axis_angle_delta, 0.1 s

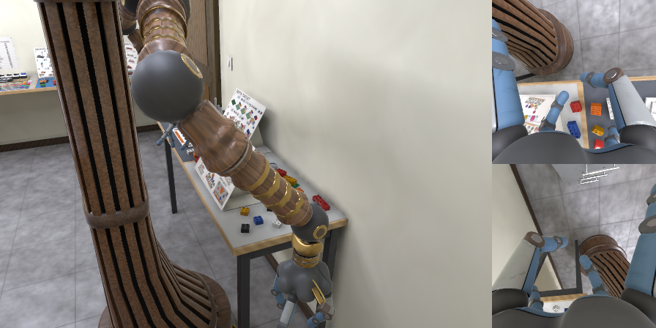R 256 -689 119, 0 0 -100, -59 81 0, 41, tips 0 -31 179, 146 0 157, 0 30 179, -145 0 159. L 219 492 99, -27 -20 -94, -59 80 0, 40, tips 0 30 179, 144 0 160, 0 -30 179, -144 0 159. Base. Camera -111 -1227 864, 34 82 -45, 92 -38 0

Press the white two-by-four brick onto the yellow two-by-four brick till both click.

right position: 0.0 0.0 0.0; rotation: 0.94 0.33 -0.08 0.1; gripper: 4.2; thumb: 0.0 -0.1 0.0; index: 0.0 0.0 0.0; middle: 0.1 0.0 0.0; ring: -0.2 0.0 -0.1
left position: -1.0 0.3 -0.9; rotation: 0.01 0.02 1.00 2.5; gripper: 4.0; thumb: 0.0 0.0 0.0; index: 0.3 0.0 -0.3; middle: 0.0 0.1 0.0; ring: -0.1 0.0 -0.1
base: 0.0 0.0 0.0
